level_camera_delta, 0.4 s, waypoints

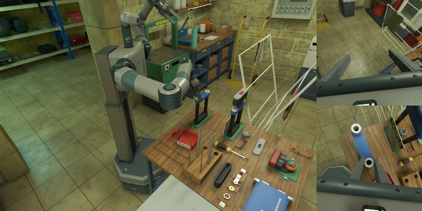R 228 657 1051, 36 93 9, 32 -3 -95, 30. L 140 282 1718, 75 66 -3, 26 -34 -90, 128. Base. Camera 1709, -4 56 83, 100 7 0

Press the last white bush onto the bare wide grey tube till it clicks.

R499501500500500501518 L499500500500500500500 B500500500
